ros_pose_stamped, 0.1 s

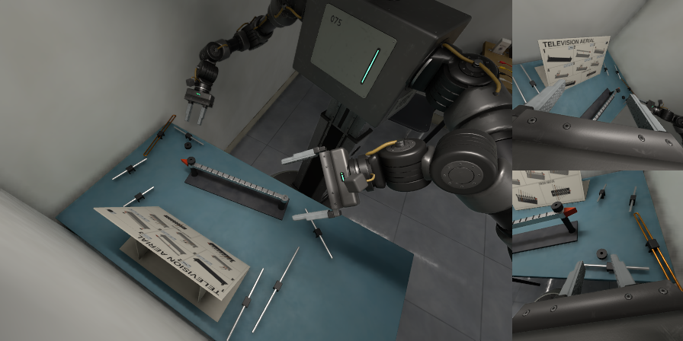R 429 -396 103, 67 42 -61, 53 -85 0, 46. L 495 189 416, 60 -56 -57, -42 -83 38, 110. Base. Camera 745 313 861, -40 -39 -83, -77 63 8
right_pose: {position: {x: 0.4289, y: -0.3961, z: 0.1026}, orientation: {x: -0.863, y: -0.248, z: -0.422, w: 0.123}}
right_gripper: {position: 0.0465}
left_pose: {position: {x: 0.4948, y: 0.1886, z: 0.4156}, orientation: {x: 0.877, y: -0.124, z: 0.378, w: 0.268}}
left_gripper: {position: 0.1100}
base: {forward: 0.0000, left: 0.0000, turn_left: 0.000}

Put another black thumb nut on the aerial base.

right_pose: {position: {x: 0.4666, y: -0.3763, z: 0.0771}, orientation: {x: -0.863, y: -0.249, z: -0.421, w: 0.123}}
left_pose: {position: {x: 0.4951, y: 0.1886, z: 0.4153}, orientation: {x: 0.877, y: -0.125, z: 0.378, w: 0.269}}
